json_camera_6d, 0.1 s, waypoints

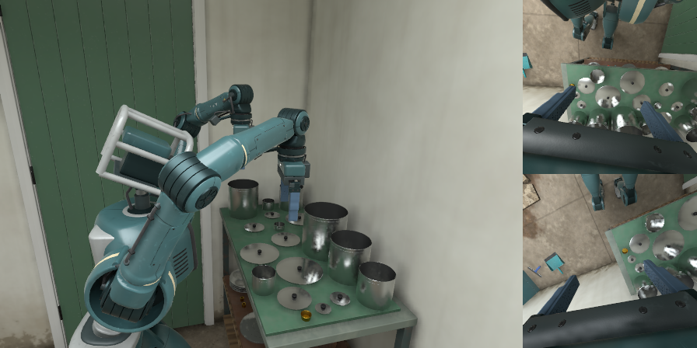R 68 79 801, -2 95 30, -9 -30 95, 110. L -67 -44 1043, -2 95 30, -10 -30 95, 110. Base. Camera 1536, 2 -95 -30
{"right": {"position": [0.068, 0.079, 0.801], "rotation": [-0.995, 0.007, -0.097, -0.095, -0.298, 0.950], "gripper": 0.110}, "left": {"position": [-0.067, -0.044, 1.043], "rotation": [-0.995, 0.008, -0.097, -0.095, -0.298, 0.950], "gripper": 0.110}, "base": [0.000, 0.000, 0.000]}

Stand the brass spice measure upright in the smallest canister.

{"right": {"position": [0.066, 0.079, 0.802], "rotation": [-0.995, 0.009, -0.097, -0.095, -0.297, 0.950], "gripper": 0.110}, "left": {"position": [-0.068, -0.043, 1.044], "rotation": [-0.995, 0.009, -0.097, -0.095, -0.297, 0.950], "gripper": 0.110}, "base": [0.007, -0.007, 0.000]}
